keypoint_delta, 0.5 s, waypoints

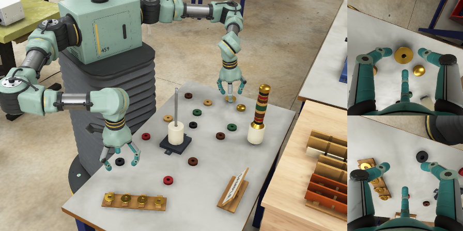R -172 819 827, 0 100 0, 69 0 72, 76, tips 0 -45 146, 40 23 146, -40 23 146. L 258 852 1267, 15 99 5, 93 -15 33, 65, tips 0 40 147, 35 -20 147, -35 -20 147. Base. Camera 888, 0 61 79, 100 -1 0

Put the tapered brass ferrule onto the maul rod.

R500500500503500503497500497t500501500i500500500m500500500 L498512501494501498506499502t500498500i498501500m502501500 B500499500
